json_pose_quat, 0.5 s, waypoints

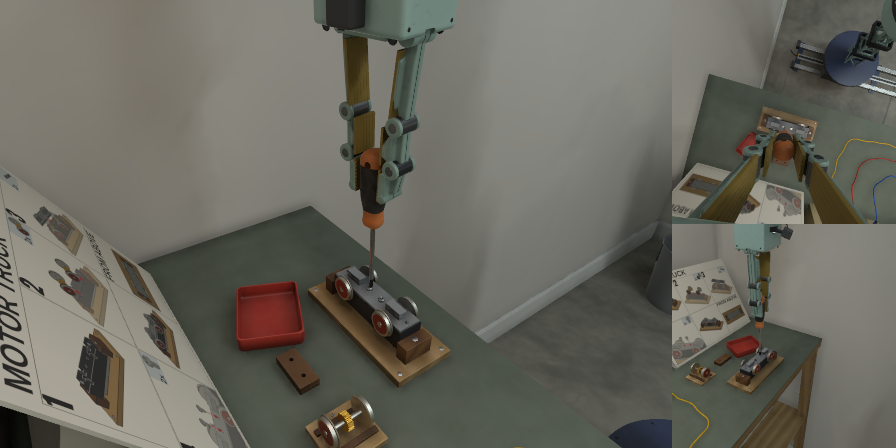R 656 -443 233, -2 -1 -100, -14 99 -1, 32. Camera 976 -64 477, -48 -69 -54, -82 57 0
{"arm": {"position": [0.656, -0.443, 0.233], "rotation": [0.010, 0.071, -0.997, 0.003], "gripper": 0.032}}

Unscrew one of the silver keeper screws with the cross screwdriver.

{"arm": {"position": [0.657, -0.442, 0.233], "rotation": [0.009, -0.339, -0.941, 0.000], "gripper": 0.022}}
